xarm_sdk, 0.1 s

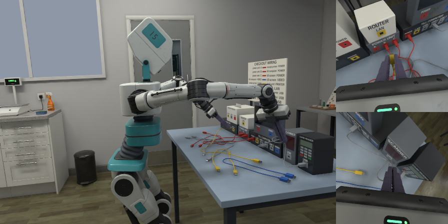R 710 -290 132, 43 15 -89, 67 -71 21, 3. L 575 185 97, 70 -10 -70, -14 -99 0, 15. Base. Camera 192 -1325 444, -1 99 -15, 100 0 -5
right.set_servo_cartesian([709.7, -289.5, 132.5, 166.8, -23.9, 48.8])
right.set_gripper_position(19)
left.set_servo_cartesian([575.2, 184.6, 96.6, 179.9, -45.3, -8.0])
left.set_gripper_position(99)
base.move(0.0, 0.0, 0.0)

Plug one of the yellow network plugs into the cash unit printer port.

right.set_servo_cartesian([709.8, -290.0, 132.8, 166.8, -23.9, 48.8])
right.set_gripper_position(0)
left.set_servo_cartesian([567.6, 238.3, 93.7, 179.7, -44.8, -1.9])
left.set_gripper_position(0)
